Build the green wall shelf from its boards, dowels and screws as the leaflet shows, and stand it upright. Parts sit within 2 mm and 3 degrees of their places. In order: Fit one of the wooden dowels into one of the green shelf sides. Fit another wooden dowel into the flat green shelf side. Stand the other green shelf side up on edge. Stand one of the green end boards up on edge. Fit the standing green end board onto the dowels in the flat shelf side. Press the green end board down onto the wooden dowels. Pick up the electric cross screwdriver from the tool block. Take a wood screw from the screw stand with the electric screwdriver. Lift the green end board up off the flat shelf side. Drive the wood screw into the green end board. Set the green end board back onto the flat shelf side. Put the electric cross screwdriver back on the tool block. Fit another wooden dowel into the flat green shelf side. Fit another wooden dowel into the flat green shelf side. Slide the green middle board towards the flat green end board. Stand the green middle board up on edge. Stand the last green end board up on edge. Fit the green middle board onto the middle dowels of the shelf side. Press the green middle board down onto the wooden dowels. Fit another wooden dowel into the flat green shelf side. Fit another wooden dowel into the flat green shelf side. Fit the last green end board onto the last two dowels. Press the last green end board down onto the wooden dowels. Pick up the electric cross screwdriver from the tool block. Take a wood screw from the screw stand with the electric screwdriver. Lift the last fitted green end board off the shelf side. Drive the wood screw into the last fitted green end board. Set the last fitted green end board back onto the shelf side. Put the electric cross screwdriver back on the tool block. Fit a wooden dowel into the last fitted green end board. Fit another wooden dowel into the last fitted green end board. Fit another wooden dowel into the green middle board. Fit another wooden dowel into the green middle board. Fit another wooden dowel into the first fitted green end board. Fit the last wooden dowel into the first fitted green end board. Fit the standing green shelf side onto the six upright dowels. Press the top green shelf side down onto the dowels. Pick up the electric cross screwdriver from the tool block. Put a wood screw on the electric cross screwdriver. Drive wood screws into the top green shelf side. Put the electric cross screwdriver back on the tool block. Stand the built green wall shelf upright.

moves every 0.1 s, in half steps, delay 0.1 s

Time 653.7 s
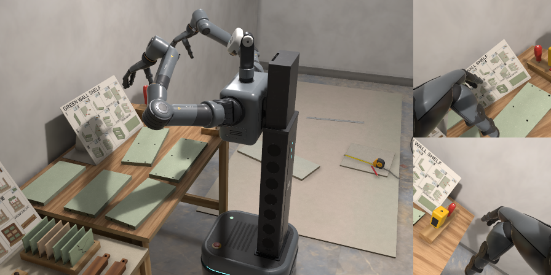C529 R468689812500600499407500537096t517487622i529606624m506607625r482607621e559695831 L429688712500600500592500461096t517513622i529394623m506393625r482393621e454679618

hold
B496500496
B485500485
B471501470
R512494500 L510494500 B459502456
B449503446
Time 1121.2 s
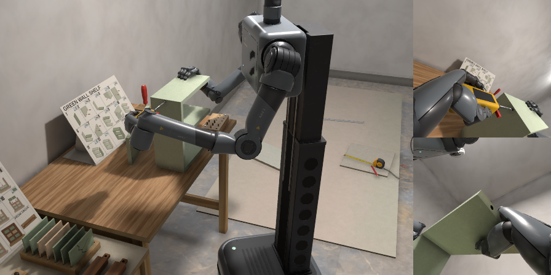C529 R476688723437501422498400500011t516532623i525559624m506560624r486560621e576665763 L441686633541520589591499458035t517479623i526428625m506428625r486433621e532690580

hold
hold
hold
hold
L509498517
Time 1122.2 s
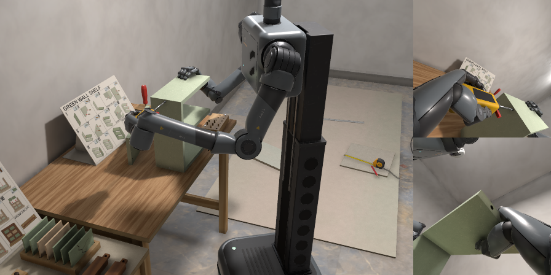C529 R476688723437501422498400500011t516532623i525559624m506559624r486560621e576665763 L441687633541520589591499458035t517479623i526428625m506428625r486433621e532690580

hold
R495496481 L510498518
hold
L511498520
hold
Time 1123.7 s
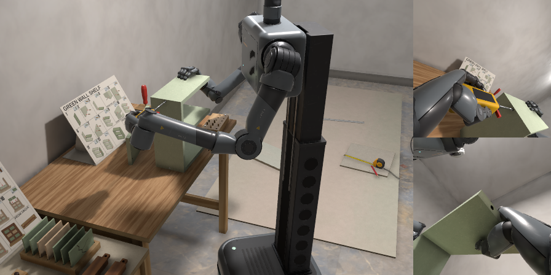C529 R476688723437501422498400500011t515532623i525559624m506559624r486560620e576665763 L441687634541520589591499459035t517479623i526428625m506428625r486433621e533690580

R494496478
L514498524
hold
hold
L514498524
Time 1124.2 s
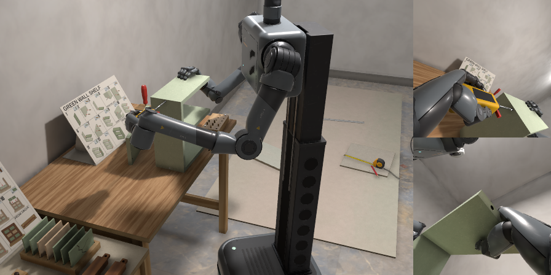C529 R476688723437501422498400500011t515532623i525559624m506559624r486560620e576665763 L441687634541520589591499459035t517479623i526428625m506428625r486433621e533690580

hold
R494496475 L513498526
hold
hold
L514500527
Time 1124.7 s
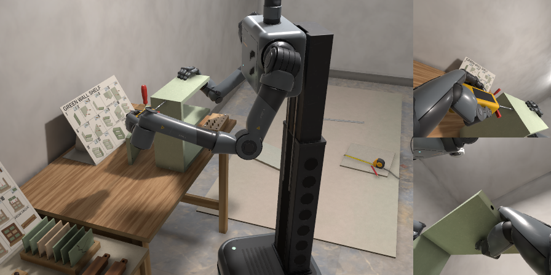C529 R476688723437501422498400501011t515532623i525559624m506559624r486560620e576665763 L441687635541520589591499459035t517479623i526428625m506428625r486433621e533690580

hold
L514498527
hold
L514498527
hold
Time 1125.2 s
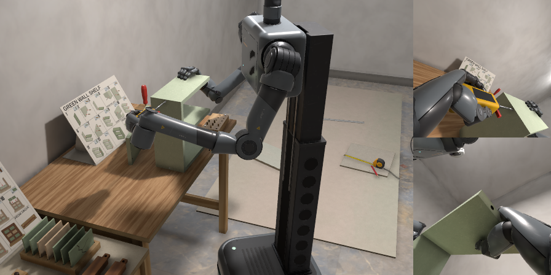C529 R476688723437501422498400500011t515532623i525559624m506559624r486560620e576665763 L441687635541520589591499459035t517479623i526428625m506428625r486433621e533690580

L513498529
hold
hold
L516498528
L515498530
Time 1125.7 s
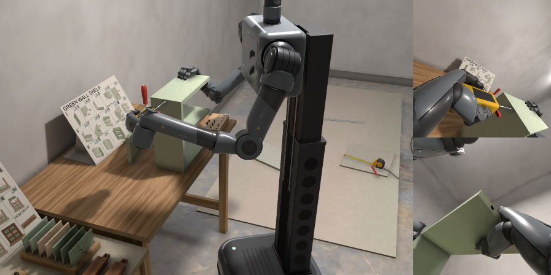C529 R476688723437501422498400500011t515532623i525559624m506559624r486560620e576665763 L441687635541520589591499459035t518479623i526428625m506428625r486433621e533690580

hold
hold
hold
hold
hold
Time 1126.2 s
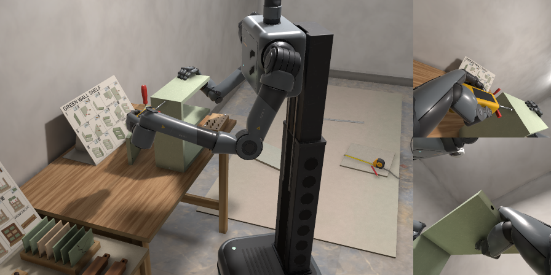C529 R476688723437501422498400500011t515532623i525559624m506559624r486560620e576665763 L441687635541520589591498459035t518479623i526428625m506428625r486433621e533691580

L514498527
hold
hold
hold
hold
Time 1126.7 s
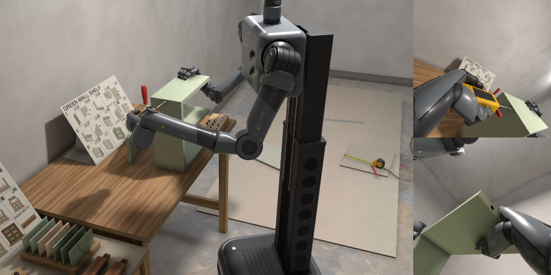C529 R476688723437501422498400500011t515532623i525559624m506559624r486560620e576665763 L442687636541520589591498459035t520478623i526427625m506428625r486434620e533691580

hold
hold
hold
hold
hold
